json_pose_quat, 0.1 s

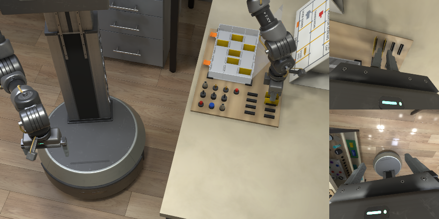R 519 -52 156, 0 0 -100, 0 -100 0, 110. L 279 765 69, 1 5 -100, 95 -30 0, 15. Base. Camera 1341 258 1554, -57 5 -82, 8 100 1
{"right": {"position": [0.519, -0.052, 0.156], "rotation": [0.000, 1.000, 0.000, 0.000], "gripper": 0.110}, "left": {"position": [0.279, 0.765, 0.069], "rotation": [0.017, -0.806, -0.591, -0.020], "gripper": 0.015}, "base": [0.000, 0.000, 0.000]}

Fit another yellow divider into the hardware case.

{"left": {"position": [0.278, 0.766, 0.065], "rotation": [0.016, -0.806, -0.591, -0.020]}}
